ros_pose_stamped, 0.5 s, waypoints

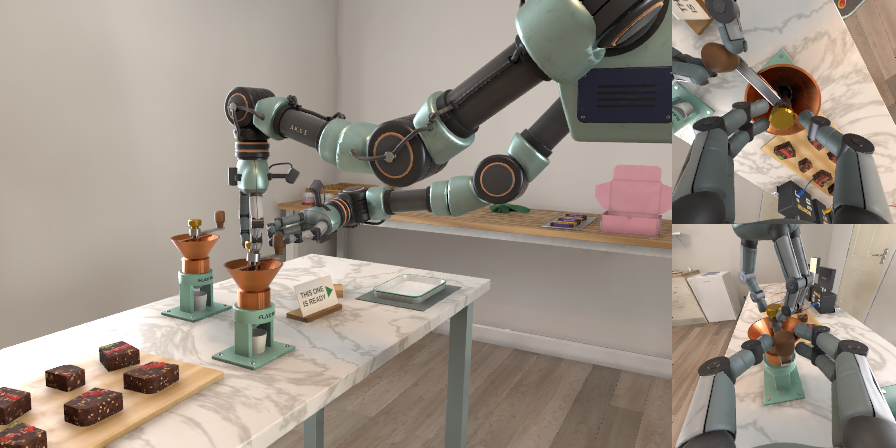R 631 23 206, 21 96 -17, 98 -21 0, 24, tips 0 -21 145, 12 19 147, -12 20 146. L 633 113 212, 0 0 -100, -67 75 0, 32, tips 0 25 145, 12 -24 146, -12 -24 146. Base. Camera 14 1005 422, 45 -88 -16, -89 -46 1
right_pose: {position: {x: 0.6310, y: 0.0226, z: 0.2059}, orientation: {x: -0.596, y: -0.481, z: -0.501, w: 0.403}}
right_gripper: {position: 0.0239}
right_thumb: {thumb_x: 0.0000, thumb_y: -0.0211, thumb_z: 0.1454}
right_index: {index_x: 0.0115, index_y: 0.0195, index_z: 0.1467}
right_middle: {middle_x: -0.0115, middle_y: 0.0203, middle_z: 0.1464}
left_pose: {position: {x: 0.6334, y: 0.1132, z: 0.2124}, orientation: {x: 0.357, y: -0.934, z: 0.000, w: 0.003}}
left_gripper: {position: 0.0324}
left_thumb: {thumb_x: 0.0000, thumb_y: 0.0253, thumb_z: 0.1453}
left_index: {index_x: 0.0115, index_y: -0.0244, index_z: 0.1462}
left_middle: {middle_x: -0.0115, middle_y: -0.0240, middle_z: 0.1463}
base: {forward: 0.0000, left: 0.0000, turn_left: 0.000}

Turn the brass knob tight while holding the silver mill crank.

right_pose: {position: {x: 0.6308, y: 0.0226, z: 0.2059}, orientation: {x: -0.596, y: -0.481, z: -0.501, w: 0.403}}
right_gripper: {position: 0.0235}
right_thumb: {thumb_x: 0.0000, thumb_y: -0.0210, thumb_z: 0.1453}
right_index: {index_x: 0.0115, index_y: 0.0195, index_z: 0.1469}
right_middle: {middle_x: -0.0115, middle_y: 0.0198, middle_z: 0.1471}
left_pose: {position: {x: 0.6323, y: 0.1116, z: 0.2124}, orientation: {x: 0.810, y: -0.586, z: 0.000, w: 0.003}}
left_gripper: {position: 0.0326}
left_thumb: {thumb_x: 0.0000, thumb_y: 0.0255, thumb_z: 0.1452}
left_index: {index_x: 0.0115, index_y: -0.0239, index_z: 0.1461}
left_middle: {middle_x: -0.0115, middle_y: -0.0241, middle_z: 0.1463}
